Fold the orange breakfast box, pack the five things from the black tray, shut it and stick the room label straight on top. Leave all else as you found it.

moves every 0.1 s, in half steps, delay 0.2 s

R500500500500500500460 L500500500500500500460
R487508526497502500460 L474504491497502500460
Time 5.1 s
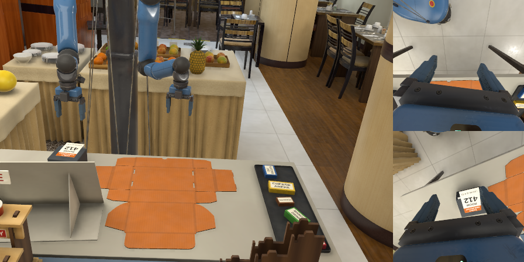C526 R379673617500600500599500484094e357632692 L491681664500600500599500484094e445645725

R468520564494504501460 L434510480494504501460
R455528590494504501500 L408512474493504502500
R452528597493504502460 L401510473492504501460
R453528596493504502460 L402512472492504501460
R457530594494504501460 L403516470492504504460
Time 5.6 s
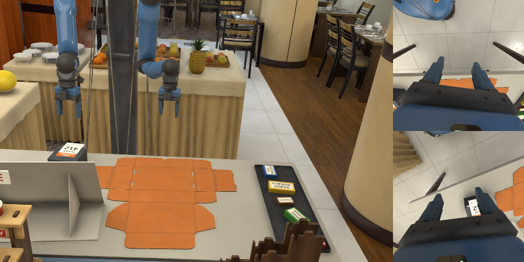C526 R371678634499600495598500481060e350641711 L474683659500600496598499481054e444644733

R458530592496504502460 L403516467492506504460
R456530593495506503469 L403516467492506504460
R453530593493506502500 L403514470492504504500
R453530593493504502500 L403512470492504504460
R467520569496502502500 L427510479493504502466
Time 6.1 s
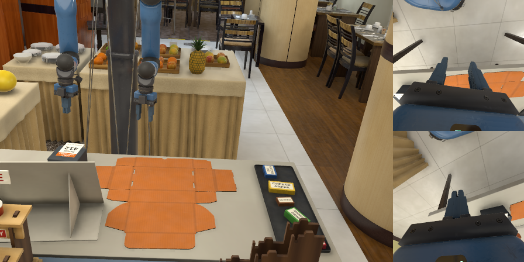C526 R360685657497599489597500477000e343645736 L450687652498599490597499477041e448644736

R486508530 L466504491
hold
R503500497500500500500
hold
hold
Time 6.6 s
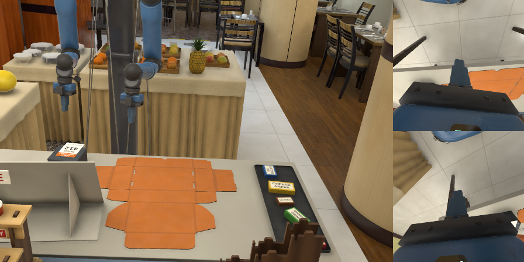C526 R355689669497599486597500476000e339644754 L437689648497599486597499475000e452644734

hold
hold
hold
B502502501
B506506504
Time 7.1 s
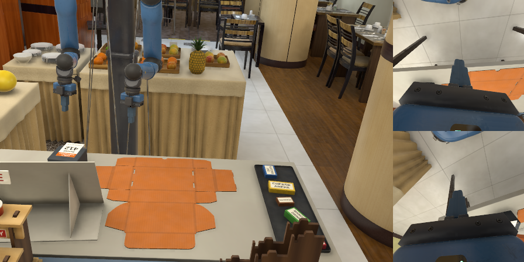C526 R355689669497599486597500476000e339644754 L437689648497599486597500475000e452644734

B512512509
B518517513
B523523517
B527528521
B532532524
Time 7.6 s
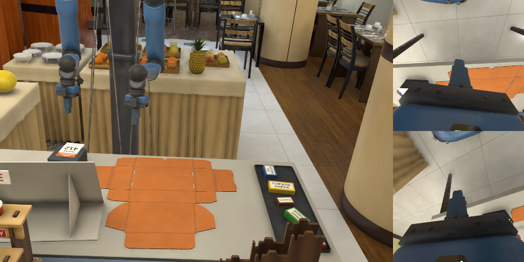C526 R362689661497599486598500479000e343644747 L445689643498599486598499478000e456644730

B535535526
B537538528
B538540529
B540541530
B540541530
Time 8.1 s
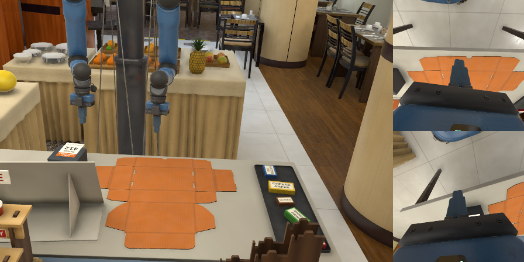C526 R387689636498599486599500488000e359644722 L472689626499599486599500488000e473644715

B538539529
B536537528
B534535526
B531531523
B526526520
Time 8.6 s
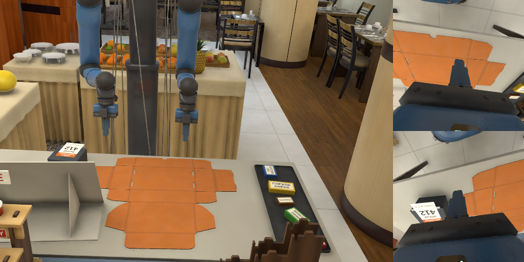C526 R419689612500599486600500500000e381644693 L504689611500599486600500499000e495644700

B521522516
B516517512
B511510508
B505504504
hold
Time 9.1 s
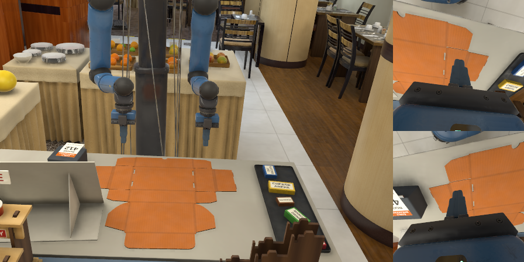C526 R438689599500599486600500506000e397644677 L523689604501599486600500506000e510644691

hold
hold
hold
hold
R481528505507500501500 L525540510507500501500
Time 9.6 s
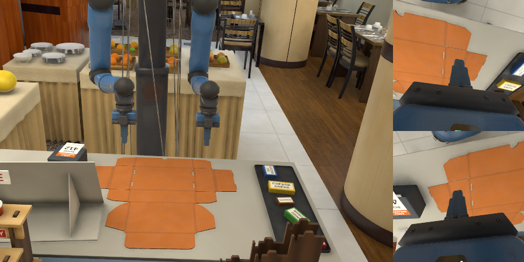C526 R438689599501599486600500506000e398644675 L523689604501599486600499506000e511644691

R457558512512500502500 L545578524516500503500
R449568515512500502500 L550590528519500502500
R451566517513500500500 L547588525517500501500
R457564514512500502500 L530576517510500500500
R468560510509500502500 L511560506
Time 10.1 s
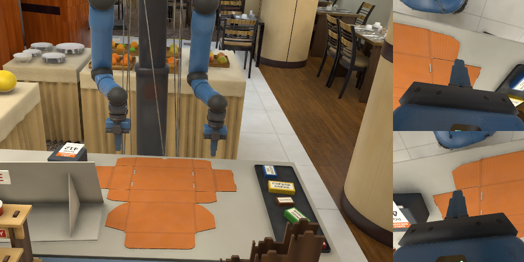C526 R429703602501600496600500506000e399643679 L534708609499600499600501506000e510645686

R484552507 L499538502501500498500
R496542502 L494520501
R502530501 L490508500
R506518499 L483508499
R511508499 L484508500
